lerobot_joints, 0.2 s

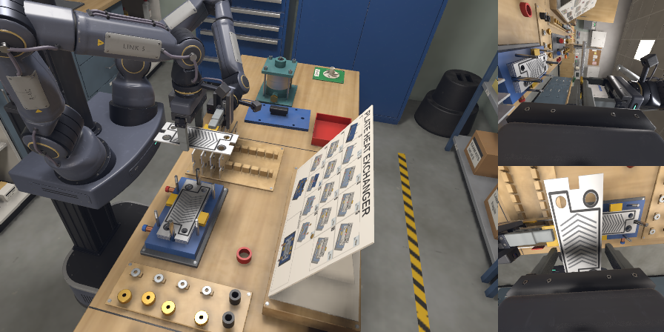R joints -5 17 27 105 -26 72 43, 380 -103 220, 0 0 -100, 0 -100 0, 92. L joints 28 49 39 114 65 46 -56, 417 -47 210, 1 -100 0, 0 0 100, 3. Torso joints 482. Base. Camera 668 -753 756, -15 72 -67, 97 24 4
{"right_j1.pos": -5.2, "right_j2.pos": 17.2, "right_j3.pos": 26.9, "right_j4.pos": 105.4, "right_j5.pos": -26.2, "right_j6.pos": 72.3, "right_j7.pos": 42.7, "right_grip.pos": 84, "left_j1.pos": 27.8, "left_j2.pos": 49.1, "left_j3.pos": 39.1, "left_j4.pos": 113.8, "left_j5.pos": 65.4, "left_j6.pos": 46.4, "left_j7.pos": -56.0, "left_grip.pos": 3, "t1.pos": 482.0, "forward.pos": 0.0, "left.pos": 0.0, "turn_left.pos": 0.0}

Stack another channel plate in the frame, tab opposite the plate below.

{"right_j1.pos": -5.2, "right_j2.pos": 17.4, "right_j3.pos": 26.8, "right_j4.pos": 105.6, "right_j5.pos": -26.3, "right_j6.pos": 71.9, "right_j7.pos": 42.8, "right_grip.pos": 84, "left_j1.pos": 27.9, "left_j2.pos": 49.2, "left_j3.pos": 39.1, "left_j4.pos": 113.8, "left_j5.pos": 65.5, "left_j6.pos": 46.5, "left_j7.pos": -56.1, "left_grip.pos": 0, "t1.pos": 482.0, "forward.pos": 0.0, "left.pos": 0.0, "turn_left.pos": 0.0}
